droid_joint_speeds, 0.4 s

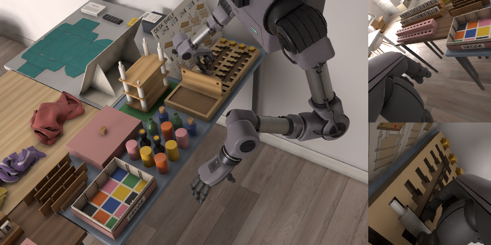R joints -25 29 72 27 -88 128, 35 -504 57, -16 40 -90, -83 -55 -10, 8, tips 16 29 123, 22 61 124, 5 44 73, -11 40 65, -27 38 59. L joints -22 12 136 8 -80 0, 333 301 322, -6 7 -100, -99 13 7, 96, tips 15 12 123, 26 -105 124, 5 -106 125, -16 -106 122, -40 -102 103. Torso joints 725. Base. Camera 564 931 1377, -17 -65 -75, -93 35 -9

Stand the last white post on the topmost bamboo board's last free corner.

[0.07, -0.04, -0.14, -0.05, 0.06, -0.05, 0.86, -0.001, -0.010, 0.005, 0.000, 0.015, 0.003, 0.000, -0.002, 0.003, 0.000, -0.001, 0.002, 0.000, 0.000, 0.000, 0.00, 0.00, 0.00, 0.00, 0.00, 0.00, 0.00, 0.000, 0.000, 0.000, 0.000, 0.000, 0.000, 0.000, 0.000, 0.000, 0.000, 0.000, 0.000, 0.000, 0.000, 0.000, 0.000, 0.000, 0.000, 0.000]
